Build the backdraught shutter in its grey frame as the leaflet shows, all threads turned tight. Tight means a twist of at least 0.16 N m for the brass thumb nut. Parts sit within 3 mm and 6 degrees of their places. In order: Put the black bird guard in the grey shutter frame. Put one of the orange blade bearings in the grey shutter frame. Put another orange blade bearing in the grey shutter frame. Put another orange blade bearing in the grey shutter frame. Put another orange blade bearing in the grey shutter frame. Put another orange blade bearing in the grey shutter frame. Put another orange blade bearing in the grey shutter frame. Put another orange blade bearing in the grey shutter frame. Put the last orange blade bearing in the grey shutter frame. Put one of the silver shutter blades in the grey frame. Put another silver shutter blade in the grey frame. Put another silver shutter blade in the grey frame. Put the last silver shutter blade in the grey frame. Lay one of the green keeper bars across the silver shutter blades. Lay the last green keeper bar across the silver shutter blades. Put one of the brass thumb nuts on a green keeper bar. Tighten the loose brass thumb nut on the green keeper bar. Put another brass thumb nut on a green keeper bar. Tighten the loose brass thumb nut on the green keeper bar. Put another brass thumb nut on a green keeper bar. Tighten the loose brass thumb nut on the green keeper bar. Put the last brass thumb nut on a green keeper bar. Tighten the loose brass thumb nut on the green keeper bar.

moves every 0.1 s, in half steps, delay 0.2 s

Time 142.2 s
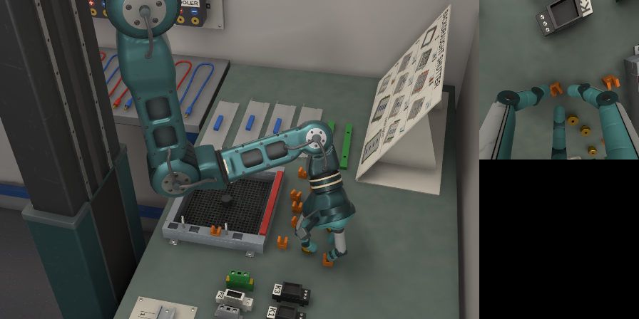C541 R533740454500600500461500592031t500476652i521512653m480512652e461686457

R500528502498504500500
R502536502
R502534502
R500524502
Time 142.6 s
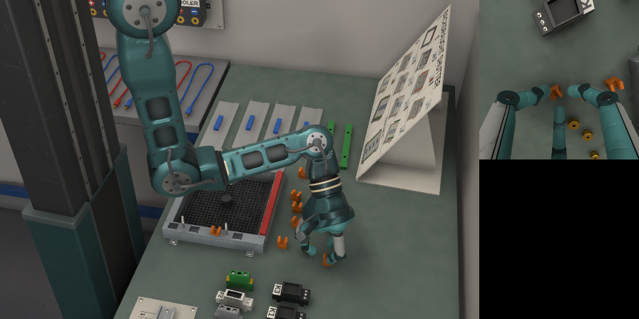C541 R533743454500600500462500593031t500476652i521512653m479512652e461686457

hold
R500502500
hold
hold
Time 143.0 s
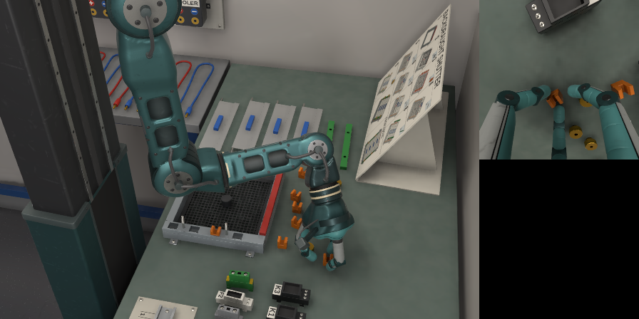C541 R533748454500600500463500593031t500476652i521512653m479512652e462685457

R500500500t500505500i495497500m504498500
Rt500511500i490494500m509495500
Rt500511500m510494500
Rt500503499i495497498m504498499
Rt500504497i494496496m507496496
Rt500505496i495497495m508495494
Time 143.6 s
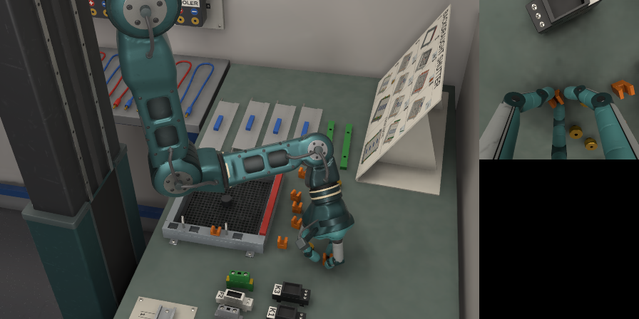C541 R533748454500600500463500593017t500484653i514508653m485509653e462686457

R500488500t500508497i494497497m508495496
R500464500
R498436500500502500500t500505499i500500501m505497499
R498412498500506500500m505497498
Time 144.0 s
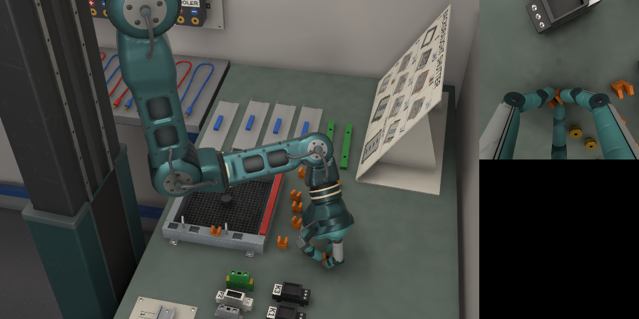C541 R533747454500600500463500593012t500484652i509505649m486508651e462686457

R493416493500514500500t500505498i499499500m506496497
R483446486500526500500t500506497i498498499m507495496
R478476480500534502500i497498498m508495496
R478492480500536502500t500507497i497498498m508495496
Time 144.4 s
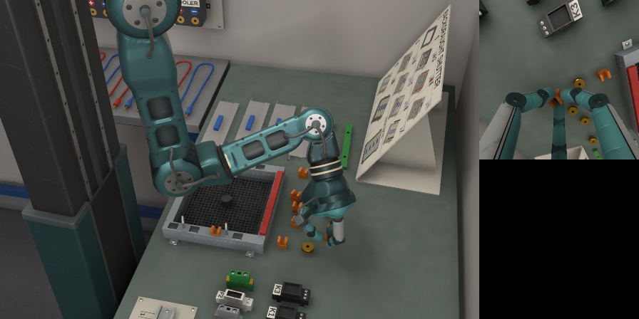C541 R532730454501600500468500595012t500484653i510506651m486508652e463685457

R482498482500532500500t500506498i498498499m506496497
R485500489500524500500t500505498i500499500m505496497
R491500493500516502500m505496497
Rm505496498
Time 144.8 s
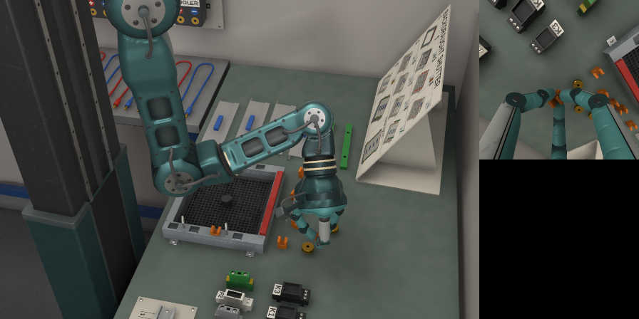C541 R528727450501600500492500600011t500485652i509505650m486508652e463685457

Rm505496498
Rm505496498
Rm505495497
Rm505495497 B499500504
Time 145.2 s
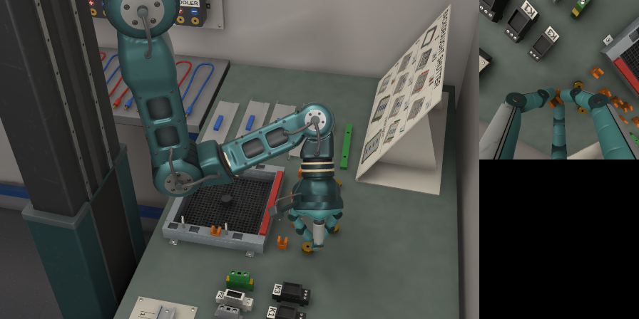C541 R526727449500600500499500600012t500484653i509505651m485508653e463685457

Rm505495497 B495500516
Rm505495497 B490500534
R498500502m505495497 B485499550
Rm505495497 B481499561
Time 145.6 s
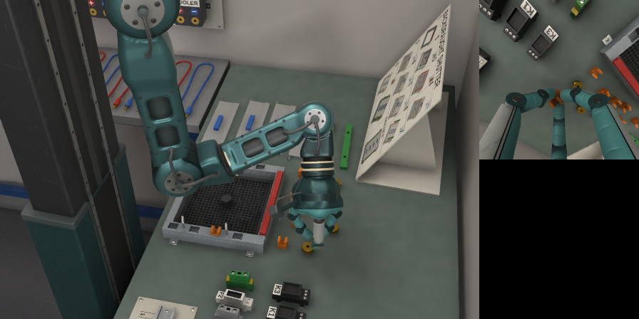C541 R526727450499600500497500600012t500484653i509505651m486508652e462685458

R495498503m505495497 B479499565
Ri500499499m505495497 B480499564
Ri500499499m505495497 B483499558
Ri500499499m505495497 B486499548
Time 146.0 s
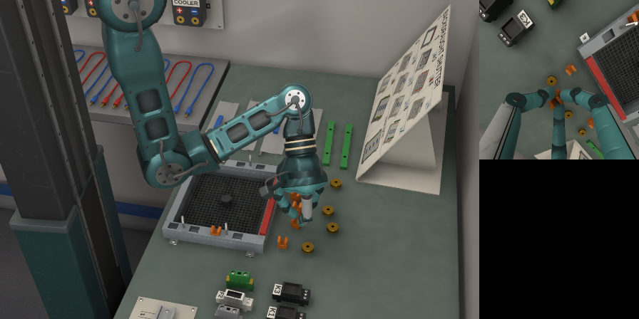C541 R519727467500600500480500598012t500484653i509505651m486508652e455685463

Ri499499500m505495497 B490500532
Ri499499500m505495497 B495500515
R503502499i499499500m505495497 B494500503
R504502497m505495497 B484500499
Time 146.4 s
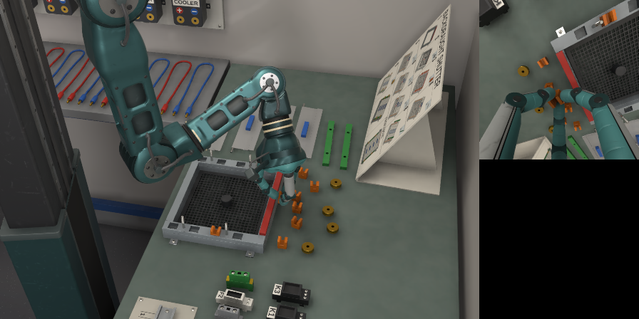C541 R511727480500600499466500594012t500484653i510506650m486508652e449685467

Rm505495497 B471500499
R491496500501500498500m505495497 B459500499
R487494500m505495497 B449500499
Rm505495497 B442500499
